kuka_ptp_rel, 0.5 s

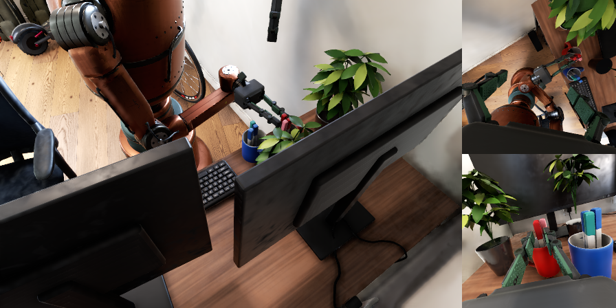R joints 19 9 -49 91 -77 -94 87, 578 -173 123, 76 -64 5, -65 -76 0, 26. L joints 106 38 -63 104 108 -99 94, 516 -35 353, 0 -1 -100, 3 -100 1, 138. Torso joints 353. Camera 555 -810 822, -12 55 -82, 98 21 0

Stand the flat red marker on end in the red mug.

R: PTP_REL {A1 0.05, A2 -3.09, A3 -1.45, A4 8.92, A5 -2.49, A6 -2.96, A7 -10.61}
R: GRIP(60.1)
